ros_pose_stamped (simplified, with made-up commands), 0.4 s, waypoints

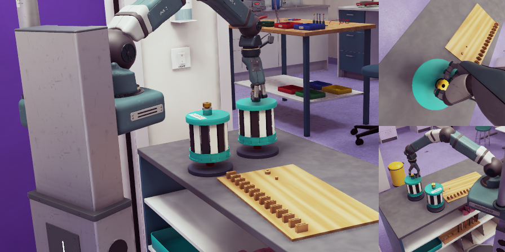R 713 43 217, 35 49 -80, -46 -65 -60, 12, tips 19 44 121, 25 73 93, 3 69 101. Base. Camera -900 -1119 628, 71 65 -25, 66 -75 -6
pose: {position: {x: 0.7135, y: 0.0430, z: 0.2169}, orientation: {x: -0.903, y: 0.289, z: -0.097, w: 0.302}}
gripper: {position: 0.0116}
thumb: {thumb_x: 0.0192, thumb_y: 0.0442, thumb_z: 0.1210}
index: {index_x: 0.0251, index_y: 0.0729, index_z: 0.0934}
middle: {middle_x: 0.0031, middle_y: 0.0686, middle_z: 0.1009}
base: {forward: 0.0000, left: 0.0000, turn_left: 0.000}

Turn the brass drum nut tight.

pose: {position: {x: 0.7176, y: 0.0384, z: 0.2148}, orientation: {x: -0.852, y: 0.417, z: -0.139, w: 0.284}}
gripper: {position: 0.0000}
thumb: {thumb_x: 0.0226, thumb_y: 0.0698, thumb_z: 0.1057}
index: {index_x: 0.0242, index_y: 0.0680, index_z: 0.0949}
middle: {middle_x: 0.0033, middle_y: 0.0679, middle_z: 0.1014}
